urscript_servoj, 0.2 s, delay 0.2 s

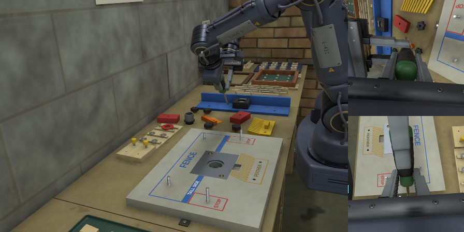R joints -9 27 17 101 18 45 102, 429 48 207, 0 68 -74, 100 0 0, 26. L joints 2 16 7 102 25 62 -6, 429 78 229, 0 -70 -72, -1 72 -70, 29. Torso joints 521. Base. Camera 141 1070 503, 40 -85 -35, -91 -40 -6
servoj([-0.1553, 0.4670, 0.3010, 1.7644, 0.3151, 0.7916, 1.7808]) # right
rq_move(195) # right
servoj([0.0294, 0.2799, 0.1304, 1.7833, 0.4412, 1.0811, -0.1084]) # left
rq_move(188) # left
set_torso([0.521])
set_base([0.000, 0.000, 0.0000])

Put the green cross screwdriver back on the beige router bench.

servoj([-0.1584, 0.4692, 0.2997, 1.7624, 0.3138, 0.7915, 1.7842]) # right
rq_move(255) # right
servoj([0.0302, 0.2800, 0.1317, 1.7846, 0.4440, 1.0799, -0.1114]) # left
rq_move(254) # left
set_base([0.000, -0.017, 0.0000])
